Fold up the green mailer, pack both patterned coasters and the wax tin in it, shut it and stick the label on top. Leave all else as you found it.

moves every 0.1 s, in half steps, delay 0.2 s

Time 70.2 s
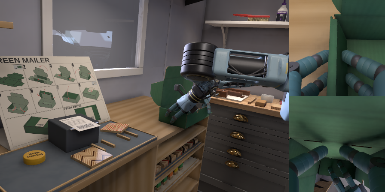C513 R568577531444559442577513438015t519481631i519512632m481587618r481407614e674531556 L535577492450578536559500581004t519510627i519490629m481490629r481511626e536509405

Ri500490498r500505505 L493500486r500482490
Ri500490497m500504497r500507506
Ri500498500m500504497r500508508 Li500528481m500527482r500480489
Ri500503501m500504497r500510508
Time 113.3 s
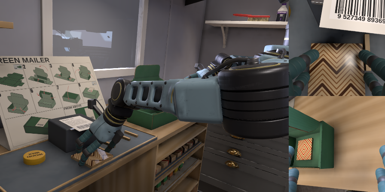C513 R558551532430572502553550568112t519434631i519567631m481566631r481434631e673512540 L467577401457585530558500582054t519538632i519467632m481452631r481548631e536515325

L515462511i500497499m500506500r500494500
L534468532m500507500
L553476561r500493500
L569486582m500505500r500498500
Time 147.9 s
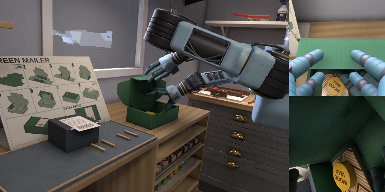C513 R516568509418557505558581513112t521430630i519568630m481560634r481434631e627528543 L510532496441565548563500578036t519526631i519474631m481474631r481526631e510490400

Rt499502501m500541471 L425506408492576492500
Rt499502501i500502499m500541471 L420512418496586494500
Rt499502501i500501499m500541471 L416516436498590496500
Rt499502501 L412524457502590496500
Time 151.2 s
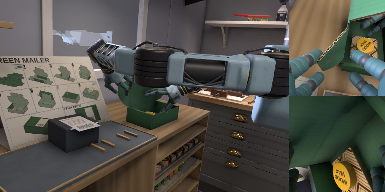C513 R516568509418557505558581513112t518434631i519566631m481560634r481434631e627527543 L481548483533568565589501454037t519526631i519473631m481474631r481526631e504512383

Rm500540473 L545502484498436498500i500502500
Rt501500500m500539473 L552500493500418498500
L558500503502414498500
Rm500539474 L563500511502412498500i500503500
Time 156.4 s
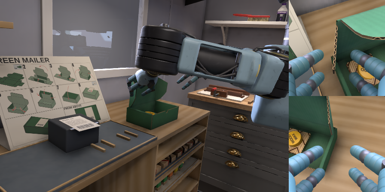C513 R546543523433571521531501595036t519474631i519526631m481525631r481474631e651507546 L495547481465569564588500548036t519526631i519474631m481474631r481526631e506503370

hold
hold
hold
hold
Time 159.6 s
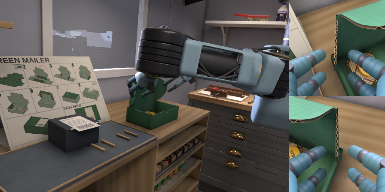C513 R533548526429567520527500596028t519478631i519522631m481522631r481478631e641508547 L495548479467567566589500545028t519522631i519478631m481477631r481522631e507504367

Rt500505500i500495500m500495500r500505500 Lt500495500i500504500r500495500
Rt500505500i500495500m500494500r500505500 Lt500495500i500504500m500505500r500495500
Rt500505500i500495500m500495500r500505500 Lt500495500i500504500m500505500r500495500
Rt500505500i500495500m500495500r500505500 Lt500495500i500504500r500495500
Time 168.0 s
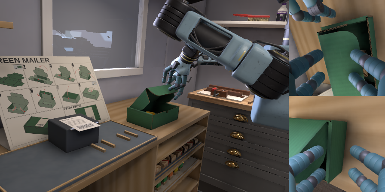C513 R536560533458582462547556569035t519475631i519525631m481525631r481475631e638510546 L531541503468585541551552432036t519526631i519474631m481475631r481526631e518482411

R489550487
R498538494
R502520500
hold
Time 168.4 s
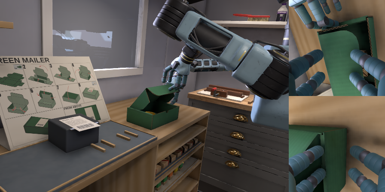C513 R532569531458580458550559563035t519475631i519525631m481525631r481475631e630514545 L531541503468585542551553432036t519526631i519474631m481475631r481527631e518482411

Rt500501500r500503501 L500502498
R500508496t500503499i500496499m500496499r500504500 Lr500501501
Rt500506499i500491498m500491498r500509499
Lr500500501
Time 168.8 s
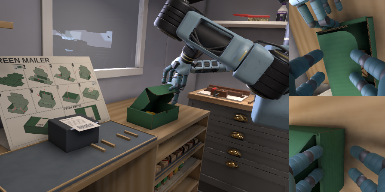C513 R532570532457580458550560563036t519474631i519525631m481525631r481471631e630515545 L532541503468585542551553432036t519526631i519474631m481475631r481527631e518482411

Lr500501500
Lr500501500
Rt500502499i500502500m500501500r500505499
Rt500501500i500504501m500503501r500503500 L496508498504488504500r500501500
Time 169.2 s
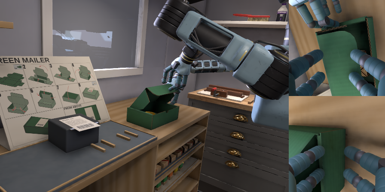C513 R532570531457580458550560563025t519476631i519517629m481517629r481474630e630515545 L532541503468585542551553432036t519526631i519474631m481475631r481526632e518482411

Ri500505501m500504501r500502500 L490522499511470509500
Rt499500500i500504501m500504501r500501500 L486532501513462511500
Ri500503501m500504501 L484538503513464511500r500501500
Ri500503501r500501501 L484538505508474508500
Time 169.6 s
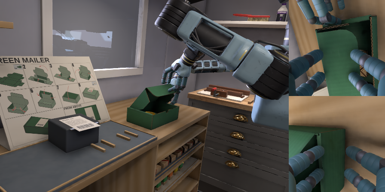C513 R532570532457580458550560563030t519475631i519521630m481520630r481472630e630516545 L530544503460582541557557442036t519526631i519474631m481475631r481525631e519482413

Rt500502500i500501500m500501500r500503500 L482540509
Rt500504499i500497499m500497499r500507499 L486538507502494502500i500501500
Rt500506499i500494498m500494498r500510498 L494538500
Rr500509499 L502540494t499500500m500500499
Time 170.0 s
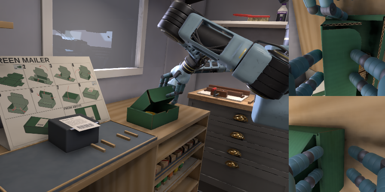C513 R532570532457580458550560563032t518474631i519523630m481521630r481472630e630516545 L528550504452579538562561451036t519526631i519473631m481474632r481527631e521484418

Rt500504499m500497499 L508542492
Rt500502500i500501501m500501501r500504500 L511542489496500496500m500501499
Rt500501500i500503501m500503501r500503500 L513538487491500488500
Ri500504501m500504501r500502500 L515530485479500473500i500502500r500499500
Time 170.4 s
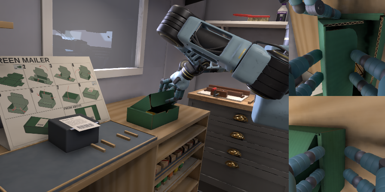C513 R532570531457580458550560563025t518476630i519518629m481517629r481474630e630515545 L529556503452579538562562451037t518526631i519473631m481473631r481527631e520486419

Rt501500500i500504501m500504501r500501500 L515524483466500456500t500499499
L515524485459502448500t500497499i500503499r500497499
Rt500501500 L513528487461502450500t500494499i500509498m500508499r500492498
Rt500504500i500498500m500498500r500506500 L512530491472502463500t500494499i500510498m500509499r500491498
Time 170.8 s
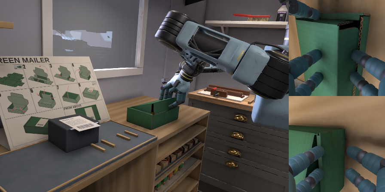C513 R532570532457580458550560563031t519475631i519522630m481521630r481472630e630516545 L532562501470592523572538443038t518526631i519472631m481472631r481527631e519491420

Rt500506499i500494498m500494498r500509499 L508528494485500477500t500501500i500501500m500501500r500501500
L504522496m500498501r500504501
Rt500504499i500497499m500497499 L500512496498500496500i500496501m500496501
R500496496t500502500i500501501m500501501r500504500 L498486492500500500500i500497501m500497501
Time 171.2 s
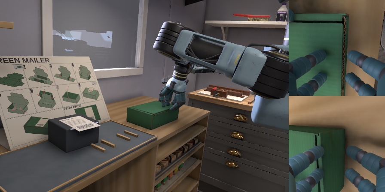C513 R532570531457580458550560563028t519476631i519519630m481519630r481473630e631515545 L534567499486598512577519439030t518523630i519477630m481477630r481522630e518496421

R500478494504500496500t500501500i500504501m500504501r500503500 L495456484502500504500i500499501m500497501
R495456490504498492500i500504501m500504501r500501500 L484440465510484501500
R493438484505496490500t500498501i500506501m500507501r500500501 L469440440520464499500m500500499
R489428481507496486500 L449452415530438492500i500500499m500501499
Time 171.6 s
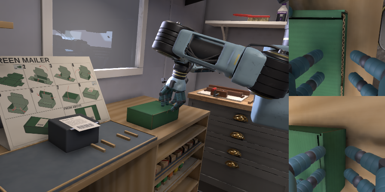C513 R531567531459581458551558563027t519477630i519520630m481519630r481476630e630514545 L533562497485598513578520440036t518525631i519474632m481473631r481526631e517494418

R487432479507496486500 L439464407536426490500e459476374
R491454486t500499500 L454480434526444491500
L476490467
hold
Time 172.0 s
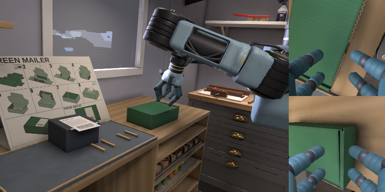C513 R529556528466585461554552566033t519475631i519524631m481524631r481475631e625508544 L524555484483595525594523476035t518525631i519474631m481474631r481526631e510489399

L502500500
hold
hold
hold
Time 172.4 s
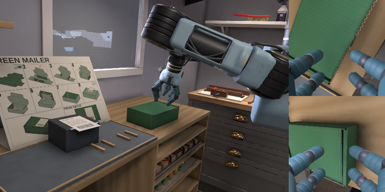C513 R529556529466585460554552566033t519475631i519524631m481525631r481475631e625508544 L523555483483595525595523480036t518525631i519474631m481474631r481526631e510489397

R498494494 L495496488504492498500
R495488490502498498500 L487494475510482497500
R489482483502498496500 L463486446522454493500
R482480471 L443480417531430488500
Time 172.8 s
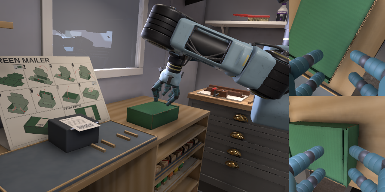C513 R529555528466585460554552566033t519475631i519524631m481525631r481475631e624508544 L522554482483595525596522483036t518525631i519474631m481474631r481526631e510489397

R474484463502498498500 L426474396539410486500
R474490461 L424472390543404484500
R480496471 L424472390545402484500
L424474394545404484500
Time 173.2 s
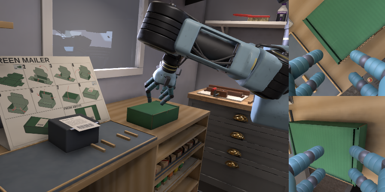C513 R526553524469586461554550568033t519475631i519524631m481525631r481475631e621506543 L512551469476591535595515527036t518525631i519474631m481474631r481526631e508491379

L424478394545404482500e541542374
L422482394547406479500
L422490394551410475500
L422498394555414473500
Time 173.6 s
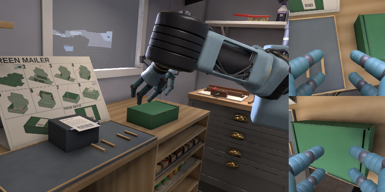C513 R524552521469587461554550568033t519475631i519524631m481525631r481475631e618506542 L498547451463583542565491576036t518525631i519474631m481474631r481526631e512498354

L422506392558418469500
L422512392562420469500
L422516392564422467500e594560427
L422518394566422468500e591556441
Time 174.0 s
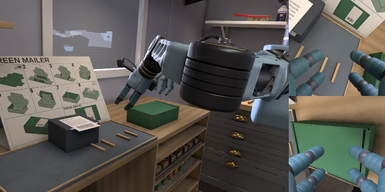C513 R524552521469587461554550568033t519475631i519524631m481525631r481475631e618506542 L484546432455575547516455588036t518525631i519474631m481474631r481526631e525509334

L424518396566424468500e582554458
L429518402565428471500
L452512430545450480500
L476506463521474489500
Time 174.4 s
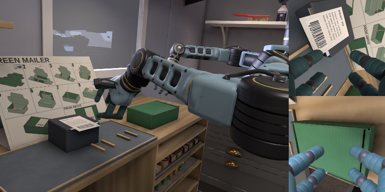C513 R524552521469587461554550568033t519475631i519524631m481525631r481475631e618506542 L470549414445565552468426559036t518525631i519474631m481474631r481526631e541519322

hold
L502498500500498500500
hold
hold
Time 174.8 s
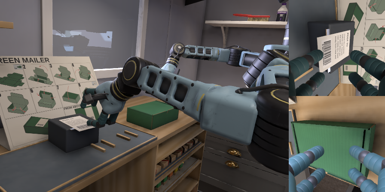C513 R524552521469587461554550568033t519475631i519524631m481525631r481475631e618506542 L465551407441562552454421541036t518525631i519474631m481474631r481526631e547523320

hold
hold
R504500502
R506500502 L504498502
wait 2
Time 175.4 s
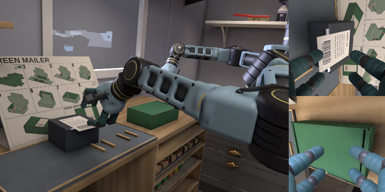C513 R524552521469587461554550568033t519475631i519524631m481525631r481475631e618506542 L465550407441561552454421541036t518525631i519474631m481474631r481526631e547523320

hold
R502498500
hold
L500512502t500496500i500504500m500504500r500495500
L498536506
L494554508
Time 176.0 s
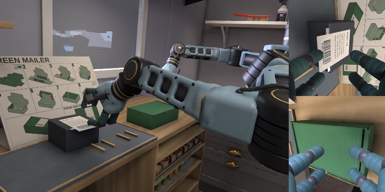C513 R524552521469587461554550568033t519475631i519524631m481525631r481475631e618506542 L465550408441561552454421541036t518525631i519474631m481474631r481526631e547523320

L493558512t500497500i500504500m500503500r500497500
L489546515t500496499i500507498m500507498r500492498
L483528519500498500500t500499500i500502500m500502500r500499500
L485512517t500495499i500507498m500508498r500492498
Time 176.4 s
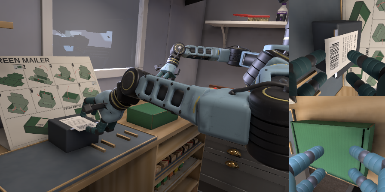C513 R524552521469587461554550568033t519475631i519524631m481525631r481475631e618506542 L464558409441561552454421541028t518521631i519478631m481478630r481521631e545522321

Lt500502501i500498501m500498501r500502501
L498498504t500496499i500506499m500506499r500494498
Lt500502501i500497501m500496501r500504501
Li500498501m500497501r500504501
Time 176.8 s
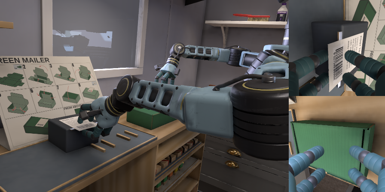C513 R524552521469587461554550568033t519475631i519524631m481525631r481475631e618506542 L461562412441562552454421541019t518518630i519483630m481484629r481516630e540520323

hold
L502496500t500496501i500503501m500503501r500497501
L500492500r500496500
L500490502t500495500r500495500
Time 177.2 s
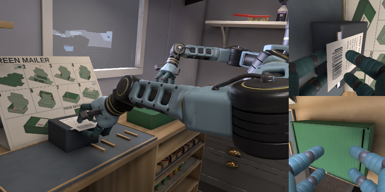C513 R524552521469587461554550568033t519475631i519524631m481525631r481475631e618506542 L461562412441562552454421541022t518519631i519481631m481481630r481519631e540519323

L500488502t501494500i500505500m500505500r500495500
L500488502t501494500i500505500m500505500r500495500
Lt500494500i500505500m500505500r500495500
Lt500494500i500505500m500505500r500495500
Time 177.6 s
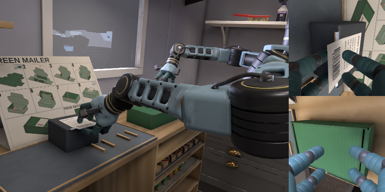C513 R524552521469587461554550568033t519475631i519524631m481525631r481475631e618506542 L461561412441562552454421541013t518514631i519485631m481485631r481514631e540519323

L502496500t500494500i500505500m500505500r500495500
Li500505500m500505500r500495500
Lt500499500i500505500m500505500r500495500
Lt500496498i500504498m500504498r500496498
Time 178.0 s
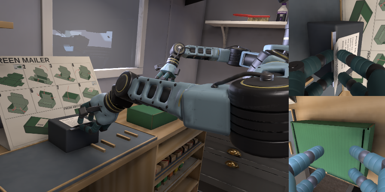C513 R524552521469587461554550568033t519475631i519524631m481525631r481475631e618506542 L460560412441562552454421541000t519506632i519491631m481491631r481508631e540519323

Lt500492496i500510495m500509495r500491495
L498490504498500498500t500488494i500515492m500515492r500486492
L492472508496500494500t500488494i500515492m500515492
L487454515492500492500
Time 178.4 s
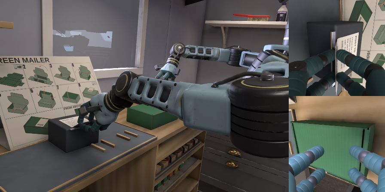C513 R524552521469587461554550568033t519475631i519524631m481525631r481475631e618506542 L460560412441562552454421541000t519505632i519493631m481493631r481506631e540519323

L483444517491500490500
L481444519489500489500
L481444519489500489500
L483442519489500489500
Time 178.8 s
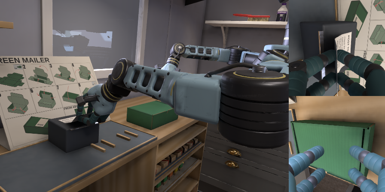C513 R524552521469587461554550568033t519475631i519524631m481525631r481475631e618506542 L458554414443566549451425543000t519505631i519493631m481494630r481505630e535517325

L485438517489500489500
L491436519489500489500
L499432520489500489500
L520442539491500490500
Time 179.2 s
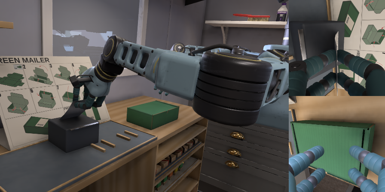C513 R524552521469587461554550568033t519475631i519524631m481525631r481475631e618506542 L454543417449574544445432549000t519505631i519493631m481494630r481505630e527510332

L548462568494498494500
L571482594e466462544
L586496610500498500500e465458552
L590500615e463454560
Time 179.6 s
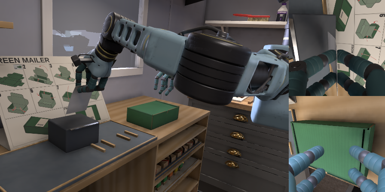C513 R524552521469587461554550568033t519475631i519524631m481525631r481475631e618506542 L457535423453578541441438552000t519505631i519493631m481494630r481505630e522506337

L592502615502498500500e462452572
L592502615e461450586
L592502615502498502500e463450598
L594502615e470448610
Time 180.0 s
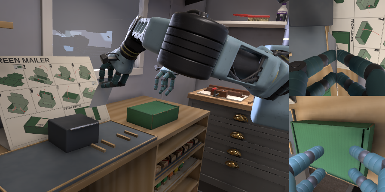C513 R524552522469587461554550568033t519475631i519524631m481525631r481475631e618506542 L473535445452578540440438551000t519505631i519493631m481494630r481505630e514496350

L594502615
L592502615502498500500
L592502615
L592502615502498500500
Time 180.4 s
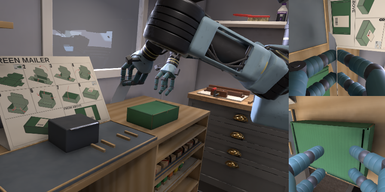C513 R524553522469587461554550568033t519475631i519524631m481525631r481475631e618506542 L489535466451578539440437550000t519505631i519493631m481494630r481505630e510487370

L592502615e515474637
L592500613502500502500
L590500613502500502500
L575500592
